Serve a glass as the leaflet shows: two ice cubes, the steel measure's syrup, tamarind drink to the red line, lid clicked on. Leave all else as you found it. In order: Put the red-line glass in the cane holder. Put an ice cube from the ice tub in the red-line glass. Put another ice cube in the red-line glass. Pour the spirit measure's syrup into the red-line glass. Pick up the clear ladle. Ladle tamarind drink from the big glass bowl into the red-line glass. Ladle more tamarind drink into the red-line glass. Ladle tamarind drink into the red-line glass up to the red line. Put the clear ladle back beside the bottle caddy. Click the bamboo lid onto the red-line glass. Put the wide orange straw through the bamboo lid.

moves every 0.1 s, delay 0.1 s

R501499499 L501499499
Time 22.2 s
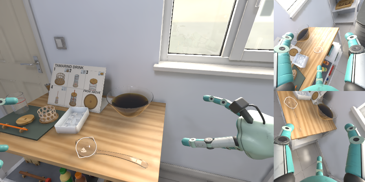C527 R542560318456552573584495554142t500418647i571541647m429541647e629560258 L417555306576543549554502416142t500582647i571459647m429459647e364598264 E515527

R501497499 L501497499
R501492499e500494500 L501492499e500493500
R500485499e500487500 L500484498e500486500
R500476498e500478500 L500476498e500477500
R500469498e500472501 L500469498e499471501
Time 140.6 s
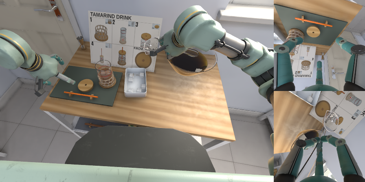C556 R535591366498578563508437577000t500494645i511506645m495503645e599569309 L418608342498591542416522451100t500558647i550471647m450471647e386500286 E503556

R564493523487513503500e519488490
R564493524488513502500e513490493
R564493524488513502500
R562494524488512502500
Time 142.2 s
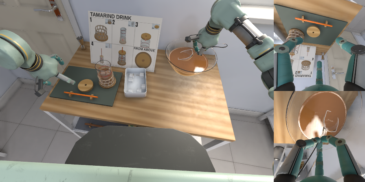C556 R579611385509595529536470588000t500494645i511506645m495503645e604571306 L418608342498591542416522451100t500558647i550471647m450471647e385500286 E503556

R511513499497506517500
R513510499497507520500
R513506499497508520500
R510504499498506516500
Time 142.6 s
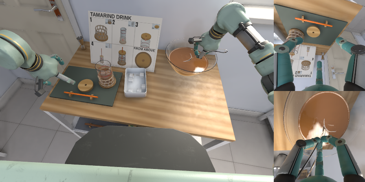C556 R581617385496597526545479587000t500494645i511506645m495503645e606574303 L418608342498591542416522451100t500558647i550471647m450471647e385500286 E503556

R507502498499505511500
hold
R502499498500501503500
hold
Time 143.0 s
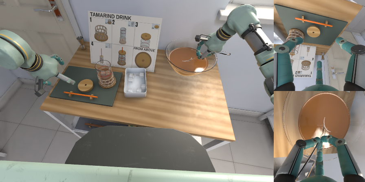C556 R585616383483595525553488584000t500494645i511506645m495503645e609573300 L420605340498591542416522451100t500558647i550471647m450471647e387498284 E503556

hold
hold
hold
hold
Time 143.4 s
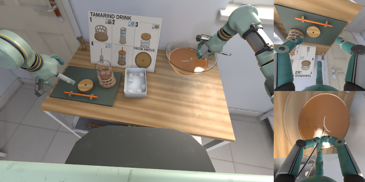C556 R586616382482595525553488584000t500494645i511506645m495503645e610573299 L420605340498591542416522451100t500558647i550471647m450471647e387498284 E503556

hold
R499498498
hold
hold
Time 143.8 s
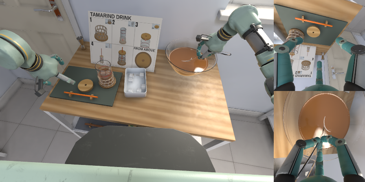C556 R586616382482595525553488584000t500494645i511506645m495503645e610573299 L420605340498591542416522451100t500558647i550471647m450471647e387498284 E503556

hold
R499498499499500500500
R499496500
R498493501498500499500
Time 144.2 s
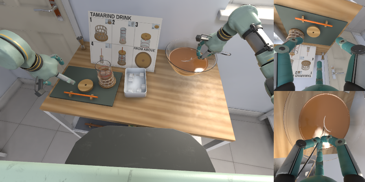C556 R586616382482595524553488584000t500494645i511506645m495503645e610573299 L420605340498591542416522451100t500558647i550471647m450471647e387498284 E503556

R498489502497500498500
R498485502497500498500
R498482502497500498500
R498479501497500498500
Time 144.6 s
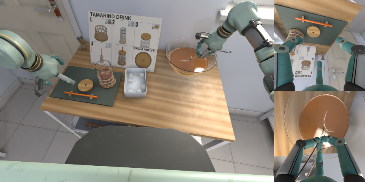C556 R585614383483596522553490584000t500494645i511506645m495503645e608570302 L420605340498591542416522451100t500558647i550471647m450471647e387498284 E503556

R499477500
R500476499
R501477498501500501500
R502478496504500502500
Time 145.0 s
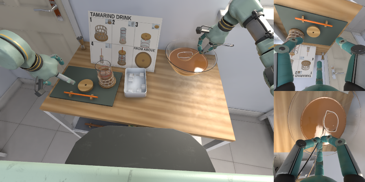C556 R585608384485597519553492585000t500494645i511506645m495503645e606566304 L420605340498591542416522451100t500558647i550471647m450471647e387498284 E503556

R503480493507500504500
R505482489511500506500e522511481
R506485486514500509500t500523484i471484477m528484474
R506488484517500510500t500526481i468482473m531482470
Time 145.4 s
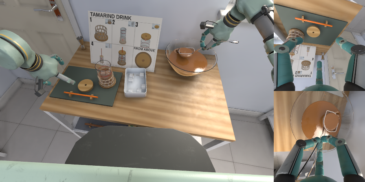C556 R583604385482595524553488584000t500494645i511506645m495503645e608567303 L418608342498591542416522451100t500558647i550471647m450471647e385500286 E503556

R503491484518499511500t500528478i466480468m534481465
R495492485517498510500
R486494486514497509500
R474495487511495507500
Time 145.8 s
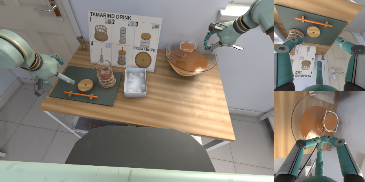C556 R586598379472587541554479581000t500495645i511506645m495503645e620572290 L420605340498591542416522451100t500558647i550471647m450471647e387497284 E503556

R465496488507494505500
R456496488504492503500
R450495489502492502500
R447496489501491501500
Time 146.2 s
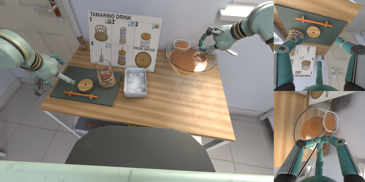C556 R577597375464581547551474582000t500495645i511506645m495503645e621576287 L420605340498591542416521451100t500558647i550471647m450471647e387498284 E503556

R446495490501491501500
R445496490501491500500e478506519
R445496490501491500500e476506520
R444496490500490500500e474505521
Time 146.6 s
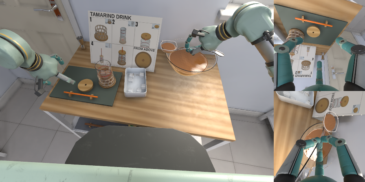C556 R560596373460580544543474586000t500495645i511506645m495503645e617577291 L420605340498591542416521451100t500558647i550471647m450471647e387498284 E503556

R445496490500490501500e473504521
R444496490500490501500
R444496490500491501500
R444496491501491501500
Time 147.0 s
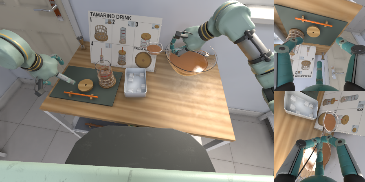C556 R540598372455580539534474591000t500495645i511506645m495503645e607581299 L418608342498591542416522451100t500558647i550471647m450471647e386500286 E503556

R444496491501491500500
R444496491501491500500
R444496491500491500500e462501521
R444495491500491501500e460502520
